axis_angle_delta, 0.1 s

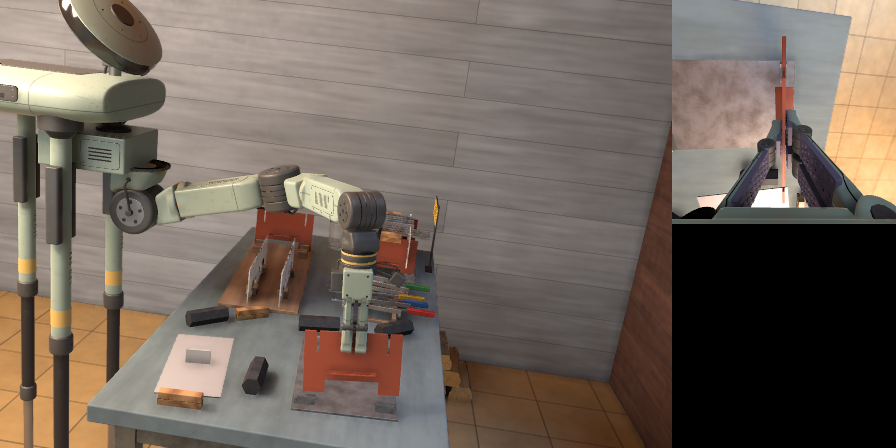R 781 -363 135, 7 -5 -100, 8 -100 6, 3. Base. Camera 815 -1494 659, -8 96 -26, 99 11 11

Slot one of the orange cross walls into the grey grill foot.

position: -0.6 0.0 -1.0; rotation: 0.99 -0.10 -0.13 0.5; gripper: 0.0
base: 0.0 0.0 0.0
